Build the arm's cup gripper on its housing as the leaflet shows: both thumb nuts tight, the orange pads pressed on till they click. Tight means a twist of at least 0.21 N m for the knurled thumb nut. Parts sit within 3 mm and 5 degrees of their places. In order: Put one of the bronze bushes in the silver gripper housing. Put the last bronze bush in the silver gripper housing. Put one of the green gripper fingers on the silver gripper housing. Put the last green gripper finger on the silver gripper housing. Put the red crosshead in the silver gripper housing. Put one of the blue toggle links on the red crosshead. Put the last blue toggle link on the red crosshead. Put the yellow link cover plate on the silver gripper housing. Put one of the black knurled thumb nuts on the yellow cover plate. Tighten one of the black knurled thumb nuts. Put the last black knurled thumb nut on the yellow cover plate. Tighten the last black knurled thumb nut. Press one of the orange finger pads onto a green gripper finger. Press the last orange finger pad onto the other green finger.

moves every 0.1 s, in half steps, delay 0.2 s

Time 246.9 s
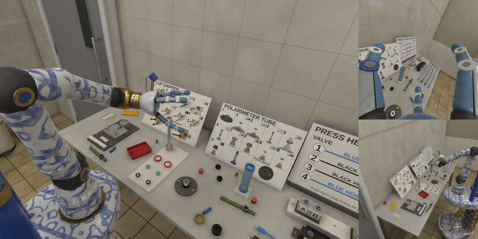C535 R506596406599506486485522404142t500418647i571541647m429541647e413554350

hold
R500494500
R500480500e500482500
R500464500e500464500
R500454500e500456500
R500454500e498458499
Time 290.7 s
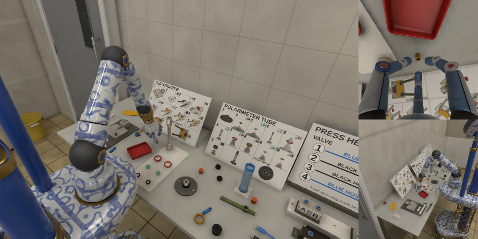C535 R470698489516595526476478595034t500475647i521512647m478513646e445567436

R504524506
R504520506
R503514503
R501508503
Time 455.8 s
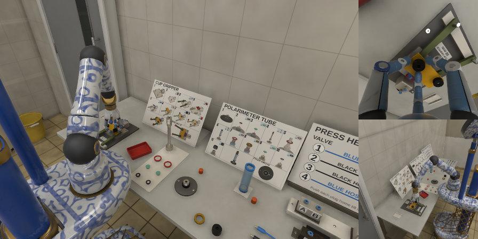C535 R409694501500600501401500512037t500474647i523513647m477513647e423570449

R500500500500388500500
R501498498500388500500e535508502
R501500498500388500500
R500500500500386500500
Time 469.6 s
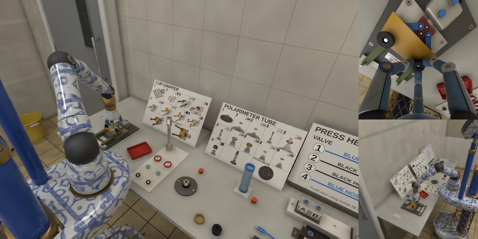C535 R408695501500600501587501451022t500481646i517509646m484509646e389575445

R500500500500618500500
R500498500500614500500
R500498500500598500500
R500500500502576501500
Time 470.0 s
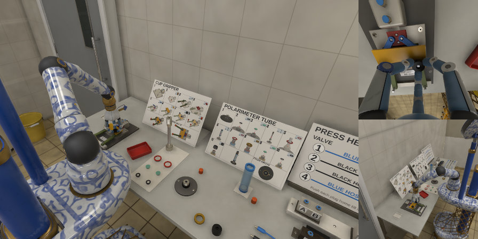C535 R408695501500600501518501402022t500481646i517509646m484509646e381580444

R500498500502544501500
hold
Rt500511495i485492491m514491492
Rt500509496i487493493m511493494
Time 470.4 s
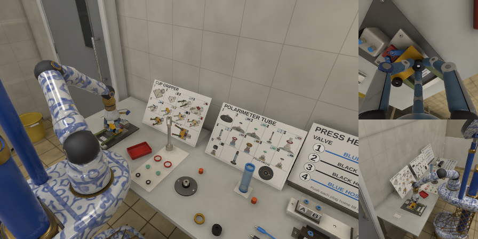C535 R408695501500600501463501407022t500481646i517509646m484509646e376583443

hold
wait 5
Rt500505498i493496497m506496497
R500498500500496500500t500499500i499500500m501500500
R500498500500488500500i501500500m499500500
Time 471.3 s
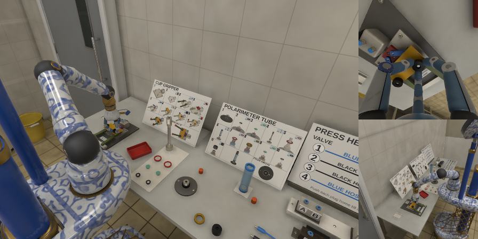C535 R408695501500600501462501407022t500481646i517509646m484509646e376583443

R500498500500474500500t500498500i501501500m499501500
R500498500498440499500t500498500i502501500m498501500e512492502
R500498500498404499500t500497500i502501500m498502500
R500500500500386500500t500497500i503501500m497502500
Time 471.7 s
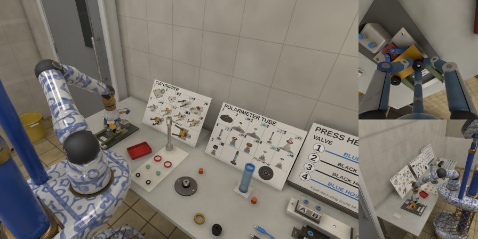C535 R408694501500600501485501401027t500479646i519511647m482510646e378582444

R502500501501384498500
R502500501501384498500t500498500i502501500m497501500
R500498500500384500500t500498500m498501500
R501498498498384499500i501501500e535482504
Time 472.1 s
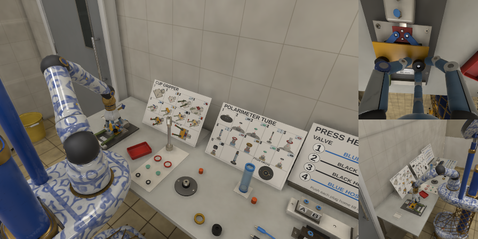C535 R408695501500600501556501417033t500476646i521512647m479512646e383578444

R501500498500384500500m499501500
R500500500500384500500
R500498500500384500500
R500498500498384499500
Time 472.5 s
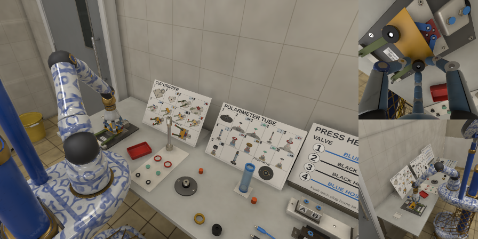C535 R408694501500600501599500490036t500474646i522513647m478513646e392574445

R500500500498384499500
R500500500500384500500
R501500498500386500500e535492504
R501500498500386500500
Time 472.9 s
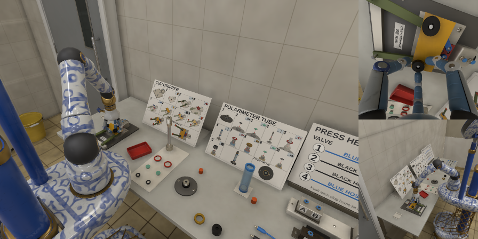C535 R408694501500600501564499577036t500474646i523513647m477513646e403571447

R500500500498384499500
R502498501498384499500
R500498500500384500500
R500500500500384500500
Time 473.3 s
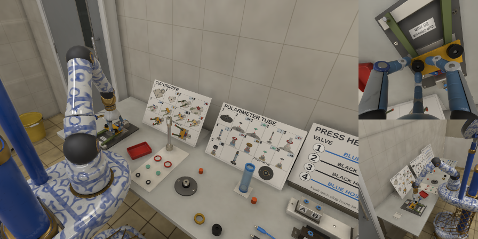C535 R408694501500600501494499600036t500474646i523513647m477513646e408570447

R500500500500384500500
R500500500500384500500
R501500498498386499500e535504504
R501500498498386499500
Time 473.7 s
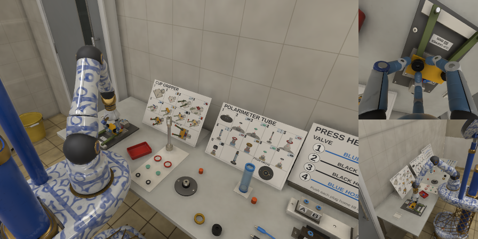C535 R408694501500600501420499560036t500474646i523513647m477513646e417570448

R498500499500384500500
R500500500500384500500
R500498500500384500500
R500498500500384500500
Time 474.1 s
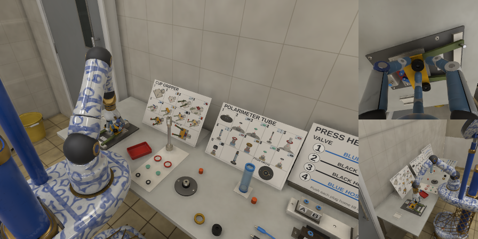C535 R408694501500600501403500478036t500474646i523513647m477513646e425571449

R500500500500388500500e535510502
R500500500500404500500
R500500500500426500500
R501500498500458500500
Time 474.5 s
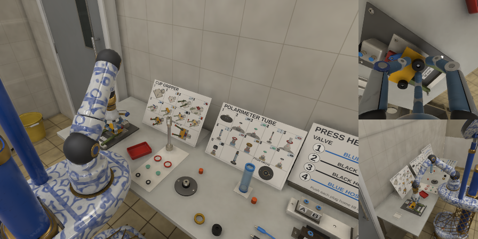C535 R408694501500600501452501413036t500474646i523513647m477513646e434573450

hold
hold
hold
hold
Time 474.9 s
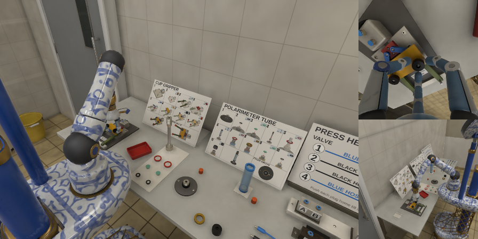C535 R408694501500600501476501403036t500474646i523513647m477513646e437575450

Rt500504501i495497500m504498501
hold
R500500500500502500500t500504500m504498500
R500500500500504500500t500506500i495497500m505497500
R500500500500506500500t500503498i496498498m504497498
R500498500500510500500t500507497i491495496m509495496
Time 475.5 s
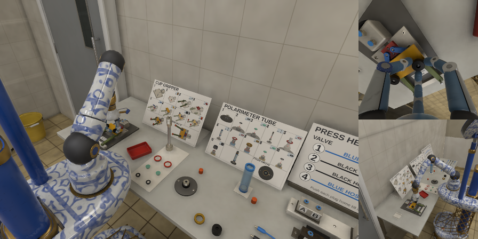C535 R408694501500600501475501403028t500478647i519511647m481512647e437575450

R500500500499526502500i491495495
R500500500500548500500t500508497i489494495m509495496
R500498500500576500500t500509496i487493493m510494495
R500498500500598500500t500510496i486492493m512492494
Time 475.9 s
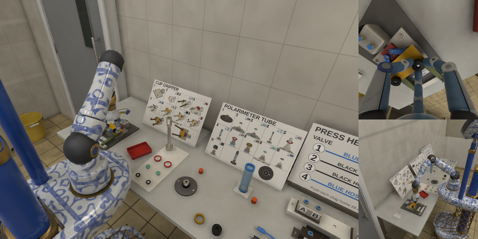C535 R408694501500600501465501406023t500480646i517510647m484510646e436574450

R500498500500608500500t500512494i484492491m513492492
R500498500500610500500t500513494i482491490m515491491
R500498500500608500500t500514494i481490490m516490491
R501498498500608500500m515490491e457490495
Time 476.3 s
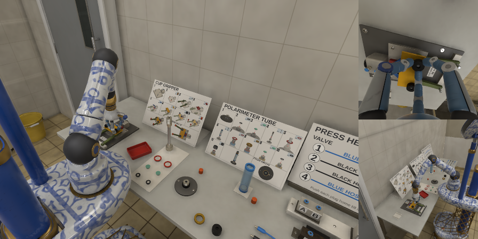C535 R408694501500600501415500448022t500480646i517509646m485509646e430572450

R501498498500610500500
R500498500500610500500
R500498500500608500500
R501498498500608500500
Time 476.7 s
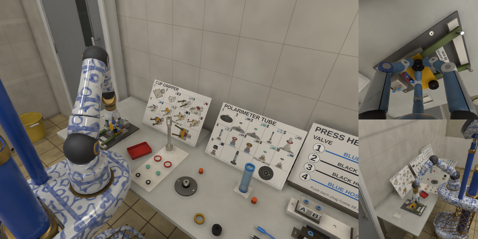C535 R408694501500600501404499527022t500481646i516509646m484509646e421570449

R501498498500608500500
R500498500500608500500
R500498500500610500500
R500498500500610500500
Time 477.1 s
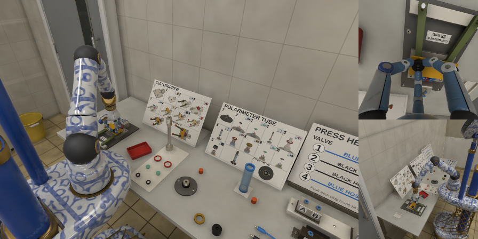C535 R408694501500600501453499588022t500481646i516510646m484509646e414570448

R500500500500608500500
R500498500502608501500
R500498500502608501500e456506493
R500498500500606500500
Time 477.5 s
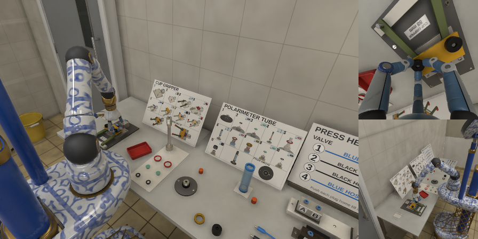C535 R408695501500600500532500595022t500481646i516509646m484509646e406571448

R498498499500590500500
R500498500500570500500
R500498500500540500500i483489490m517491491
hold
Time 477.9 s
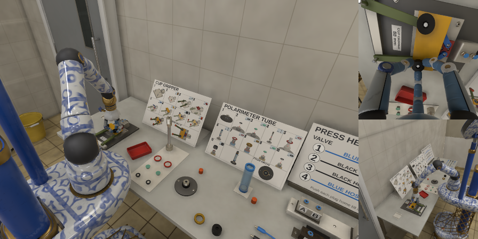C535 R408695501499600501588500547022t500481646i516510646m484509646e398572447

Rt500512494i485490491m515492492
Rt500514493i483489490m517491491
Rt500512494i485490491m515492492
Rt500514494i483489490m517491491
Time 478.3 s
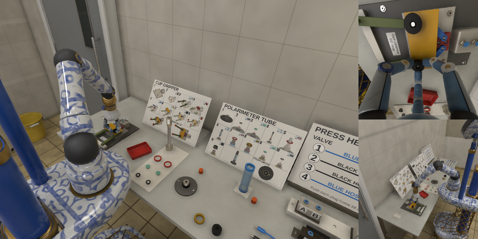C535 R408695501500600500595500530022t500481646i516509646m484509646e396573446

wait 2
R500498500501512498500t500521488i474484481m525486483
R500498500500526500500t500527483i468480473m532482475
R500498500500530500500t500525485i469481476m530483478
R500498500502530501500t500519490i475485483m523486485
R500498500502530501500t500520489i474485482m524485484
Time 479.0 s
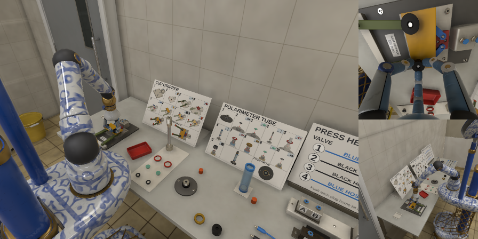C535 R408695501500600501598500522021t500482646i516509646m485510646e395573446

R500498500500530500500t500523487i470483478m528483480
R500498500500530500500t500519490i475486483m523485485
R500498500500530500500
R500498500500530500500t500522488i472484480m526483482
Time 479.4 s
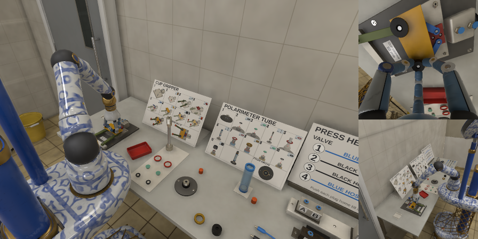C535 R408695501500600501600500497021t500482646i516509646m485510646e393574446

R500498500500530500500t500519490i475486483m523485485
R500498500500530500500
R502498501500530500500t500522488i471484480m526483482
R502498501500530500500t500525485i468483476m529481478
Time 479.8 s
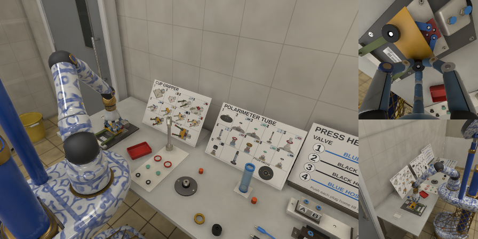C535 R408695501500600501597501477021t500482646i516509646m485510646e391574446

R500498500500530500500t500527483i466481472m531480475
R500498500500530500500
R502496501500530500500i465482472m530479475
R502496501500530500500
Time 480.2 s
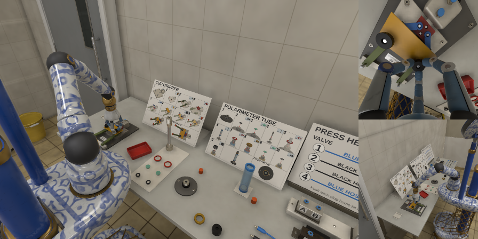C535 R408695501500600501590501456021t500482645i517509646m485510645e389575445

R502496501500530500500
R502496501500530500500
R502496501502530501500
R502496501503530499500
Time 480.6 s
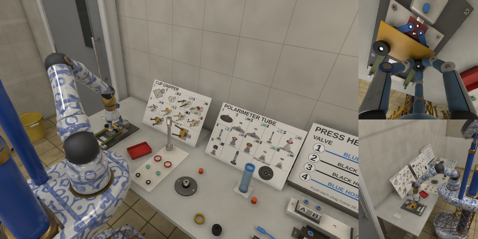C535 R408695501500600500578501438020t500482645i517508646m486511645e387576445

R502496501501530498500i463485472m528476475
R501496503500530500500
R504496501500532500500
R504496501500532500500
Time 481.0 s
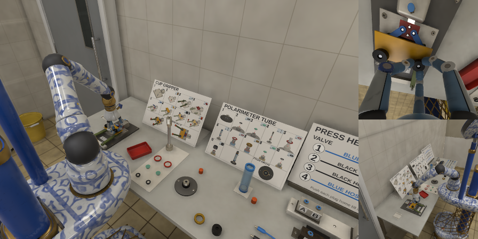C535 R408695501500600501561501421021t500482645i518507646m487512645e385578445

R502496501500532500500i462486472m527475475
R502496501502532501500
R504496501502530501500e486508497
R504496501500530500500i462487472m526474476
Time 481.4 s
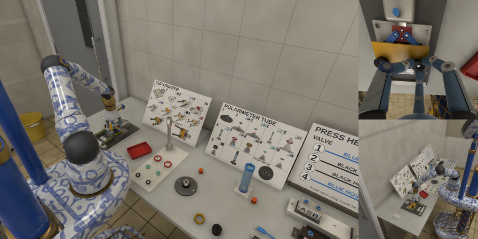C535 R408695501500600501544501410021t500482645i518507646m487512645e383579445

R502496501500532500500
R504496501500532500500
R502496501500530500500t501527483i461489471m525472475
R500496500500520500500
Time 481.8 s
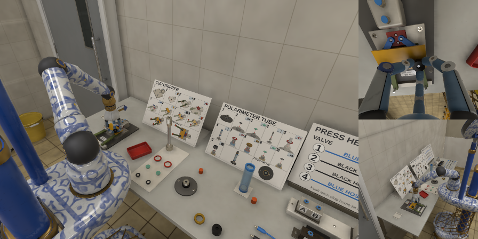C535 R408695501500600501524501403021t500482645i518506646m487512645e381580444

Rt501526484i462491472m525469474
Rt501526484i461492473m525468474
hold
R500496500500498500500t501520489i468491479m522474480
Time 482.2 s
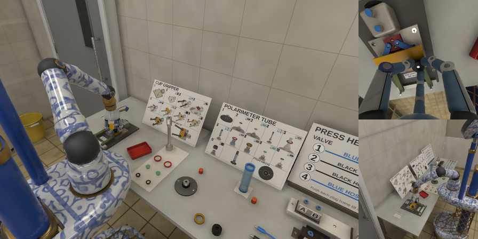C535 R408695501500600501511501401020t500483645i517505645m487514646e380581444

R498496499500474500500t500507497i489497495m508491496
R498494499500454500500t500499500i501500500m500500501
R500494500500464500500t500499500i501500500m499501500
Rt500499499i501500499m500502499
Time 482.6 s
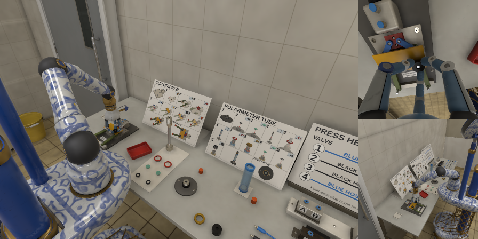C535 R408695501500600501524501403022t500482646i517506646m486514646e381581444

Rt500499499i501500499m500502498
Rt500494500i505503500m495502500
Rt500492501i506506500m492500500
Rt500494501i505506501m493499501
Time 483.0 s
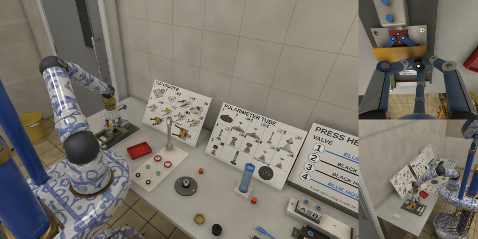C535 R408694501500600501534501406027t500479645i520507646m484516646e382579444

R501500498i502505501
Rm498498501
Rm499499500
R500500500m499499500
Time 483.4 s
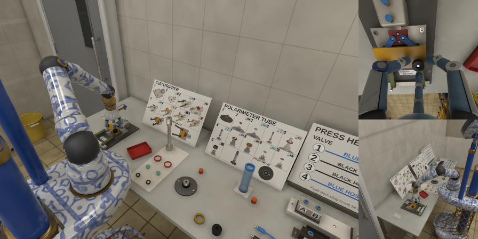C535 R408694501500600501534501406040t500473646i524514647m477515647e382579444

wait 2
R500494500t500501500i497498499m503498499
R501486498t500504499i493496497m507496497
R509474493504500499500t500501500i498499499m502498499
R520462486511500500500t500499501i501501501m498501501
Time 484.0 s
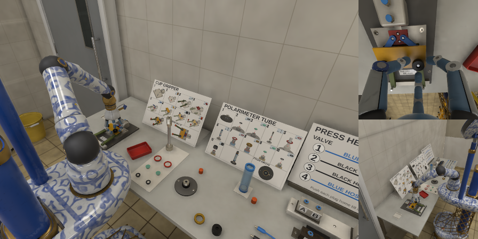C535 R408694501500600501534501406038t500473646i523513646m477513646e382579444

R540454470519498500500t500498501
R562452456526498499500
R581456444527500495500
R593464435525500494500
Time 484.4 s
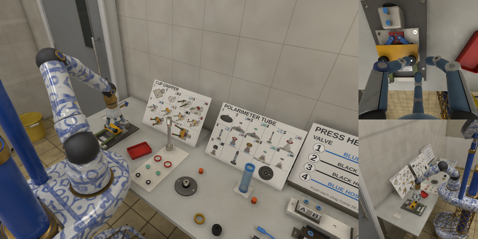C535 R415685497499599512535511407037t500473647i523513647m477513647e386570438

R599472431518500491500
R600478431510500489500
R599484435502498488500e557474471
R603488437495498490500e543484481
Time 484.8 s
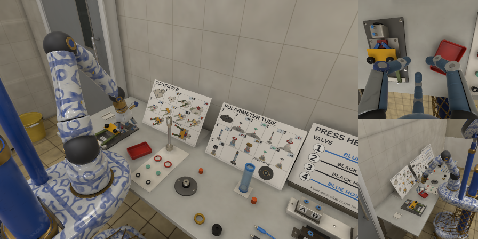C535 R435678483504596528536525410038t500473647i523513647m477514647e404553427

R603492437493500489500e540492489
R604496435493500489500e541494493
R605498437493498489500e540498499
R604500439493498489500
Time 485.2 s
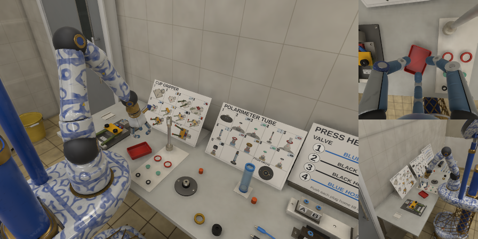C535 R457675470511596527538521410038t500473647i523513647m477514647e416549421

R604504439491498488500
R605506437491498488500
R604510439493500491500
R605514442493500491500
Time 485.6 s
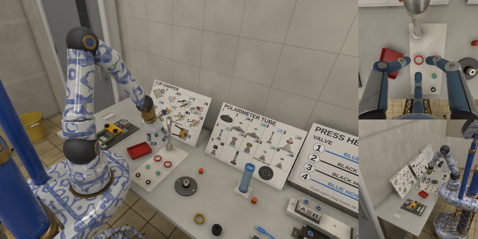C535 R483676455519596522542513410038t500473647i523513647m477514647e429549421

R605522444491498490500
R602528445493496491500
R601534447493496491500e580536513
R600538450494498492500e580542513
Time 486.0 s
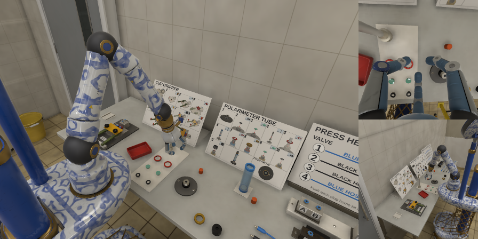C535 R503679444524596518543506410038t500473647i523513647m477514647e440552423

R590544460496498494500
R577544468497496497500
R556536479
R533526490
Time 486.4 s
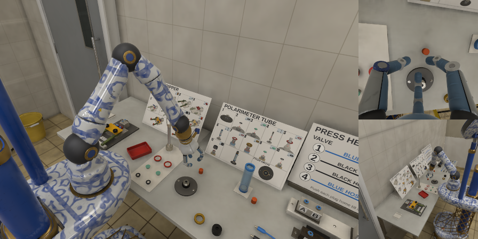C535 R525690433527595514546500411038t500473647i523513647m477514647e461564427

R516516497
hold
R501500503500500500500
hold
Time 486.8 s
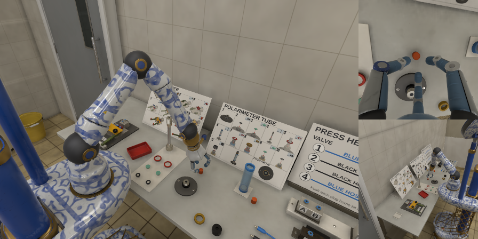C535 R530694431527595514546500411038t500473647i523513647m477514647e466568426

hold
hold
hold
R499504502
R499508504
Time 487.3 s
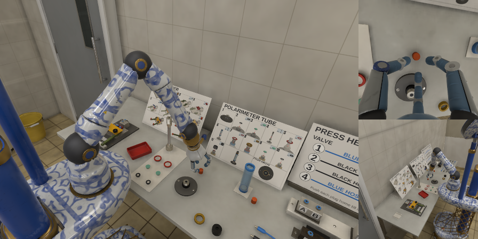C535 R530694432527595514546500411038t500473647i523513647m477514647e466568427

R500516506
R499522508
R504526508
R506530506
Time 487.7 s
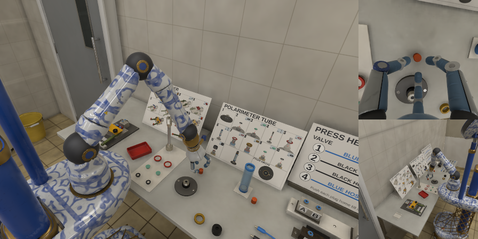C535 R530696433527595514546500411038t500473647i523513647m477514647e467569427

R507528505
R507524505
R505516504
R504510501
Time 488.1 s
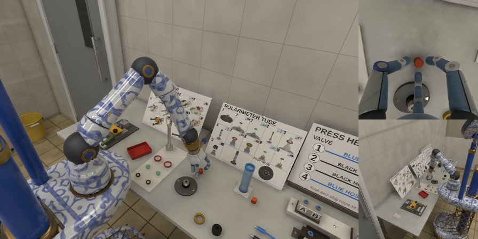C535 R531702434527595514546500411038t500473647i523513647m477514647e471573428

hold
R500500500
hold
hold
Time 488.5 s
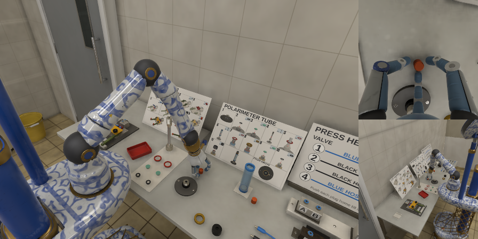C535 R532704434527595514546500411038t500473647i523513647m477514647e473575428

R500500500t500503500i497498500m503498500
R500502500t500508500i492495500m508496500
R502504501t500512500i489494500m511494500
Rt500507500i495497500m506497500
Rt500507498i491495496m509494496
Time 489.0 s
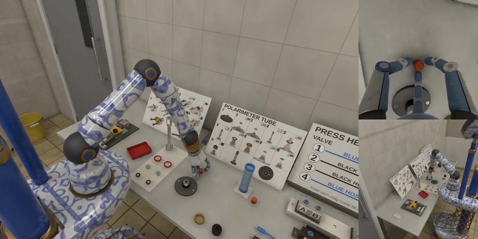C535 R532705434527595514546500411029t500478647i519511647m481511647e473575428

Rt500513493i481489489m518489489
Rt500521487i473484480m527484480
Rt500521487i473484480m527485480
Ri474485481
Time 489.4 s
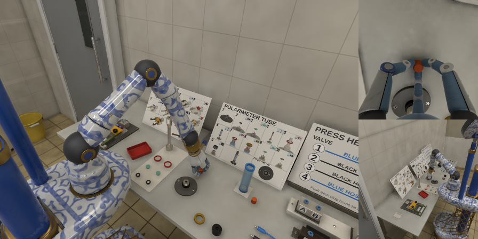C535 R532705434527595514546500411017t500484646i514508646m486508646e474575428

Rt500519489
hold
R498494499
R493486502500498500500
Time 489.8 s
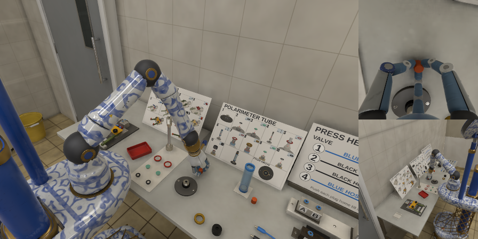C535 R532705434527595514546500411015t500485645i513508645m486508646e474575428

R479468505499494497500
R462454512497492497500
R439440523496486499500
R421434532498480499500
